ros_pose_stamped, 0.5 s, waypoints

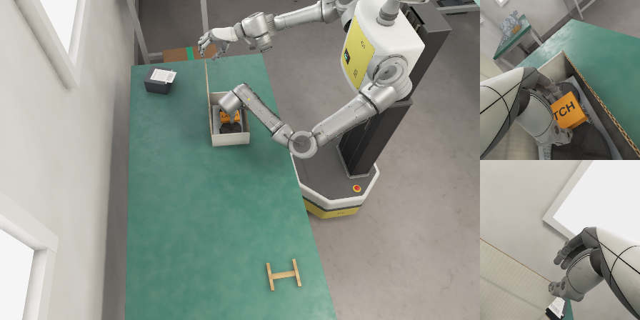R 721 -93 353, 50 -3 -87, 86 -5 50, 33, tips 15 26 134, 25 75 135, 7 75 135, -11 76 131. L 640 -18 51, -1 0 -100, 6 100 0, 53, tips 13 -16 134, 25 -85 135, 7 -85 135, -11 -85 131. Base. Camera 785 1025 1296, -10 -53 -84, -99 16 1
right_pose: {position: {x: 0.7208, y: -0.0935, z: 0.3532}, orientation: {x: 0.704, y: 0.662, z: 0.177, w: 0.189}}
right_gripper: {position: 0.0327}
right_thumb: {thumb_x: 0.0146, thumb_y: 0.0264, thumb_z: 0.1343}
right_index: {index_x: 0.0248, index_y: 0.0752, index_z: 0.1353}
right_middle: {middle_x: 0.0067, middle_y: 0.0754, middle_z: 0.1352}
right_ring: {ring_x: -0.0108, ring_y: 0.0757, ring_z: 0.1314}
left_pose: {position: {x: 0.6399, y: -0.0178, z: 0.0513}, orientation: {x: -0.029, y: -1.000, z: 0.001, w: 0.004}}
left_gripper: {position: 0.0528}
left_thumb: {thumb_x: 0.0129, thumb_y: -0.0157, thumb_z: 0.1339}
left_index: {index_x: 0.0247, index_y: -0.0847, index_z: 0.1352}
left_middle: {middle_x: 0.0067, middle_y: -0.0847, middle_z: 0.1350}
left_ring: {ring_x: -0.0113, ring_y: -0.0845, ring_z: 0.1313}
base: {forward: 0.0000, left: 0.0000, turn_left: 0.000}

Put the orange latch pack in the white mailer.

right_pose: {position: {x: 0.7208, y: -0.0934, z: 0.3531}, orientation: {x: 0.704, y: 0.662, z: 0.177, w: 0.189}}
right_gripper: {position: 0.0330}
right_thumb: {thumb_x: 0.0142, thumb_y: 0.0262, thumb_z: 0.1343}
right_index: {index_x: 0.0247, index_y: 0.0753, index_z: 0.1353}
right_middle: {middle_x: 0.0067, middle_y: 0.0755, middle_z: 0.1352}
right_ring: {ring_x: -0.0109, ring_y: 0.0762, ring_z: 0.1315}
left_pose: {position: {x: 0.6402, y: -0.0177, z: 0.0418}, orientation: {x: -0.029, y: -1.000, z: 0.001, w: 0.002}}
left_gripper: {position: 0.0398}
left_thumb: {thumb_x: 0.0128, thumb_y: -0.0155, thumb_z: 0.1339}
base: {forward: 0.0000, left: 0.0001, turn_left: 0.000}
